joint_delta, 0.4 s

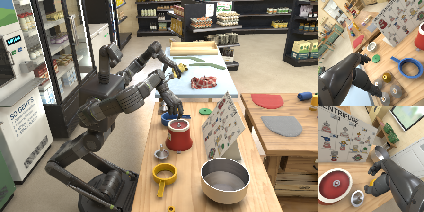R joints 131 24 -97 112 -96 100 -67, 469 -73 247, 0 0 -100, 87 -49 0, 38, tips 15 19 124, 24 71 125, 6 74 125, -10 40 66, -21 39 59. L joints 33 87 20 128 91 -97 37, 368 373 283, 0 0 -100, -100 0 0, 96, tips 15 12 123, 21 -106 124, 4 -106 125, -13 -107 122, -28 -104 102. Torso joints 174. Base. Camera 664 -1227 922, -21 86 -47, 98 21 -4

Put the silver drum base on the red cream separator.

R523473395570560491745490t500504499i500497500m500494500r500500500l499500501 L499499499501498500500500 T501 B500500500
